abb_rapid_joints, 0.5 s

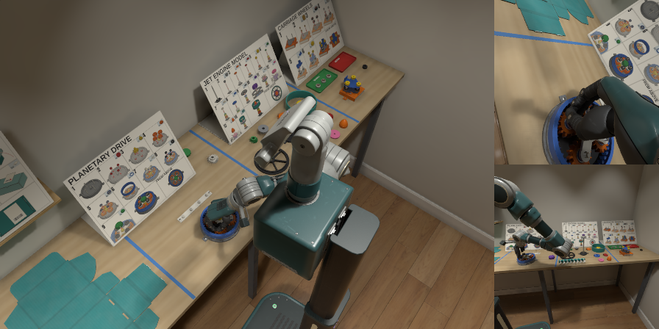R joints 5 40 -49 131 14 -67 27, 339 -24 59, 0 2 -100, 81 58 1, 0, tips 27 50 118, 23 56 123, 7 61 124, -10 42 56, -22 42 51. Torso joints 828. Base. Camera -149 525 1351, 34 -51 -79, -83 -56 0
MoveAbsJ [5.4,40.0,-48.9,131.2,14.1,-66.6,27.4], vmax, fine, tool0;
g_MoveTo 0.0;
Set_thumb [27.1,50.2,117.7];
Set_index [22.8,55.9,123.4];
Set_middle [7.2,61.2,124.5];
Set_ring [-10.1,42.3,55.9];
Set_little [-21.9,41.6,50.9];
Set_torso [827.9];
Set_base [0.0,0.0,0.0];

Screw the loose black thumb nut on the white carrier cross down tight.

MoveAbsJ [3.4,38.4,-47.7,132.0,9.6,-70.1,31.8], vmax, fine, tool0;
g_MoveTo 0.1;
Set_thumb [17.4,45.1,121.3];
Set_index [22.9,53.6,123.7];
Set_middle [5.8,53.9,122.8];
Set_ring [-10.2,42.4,55.7];
Set_little [-21.6,41.6,50.9];
Set_base [0.2,0.0,0.0];
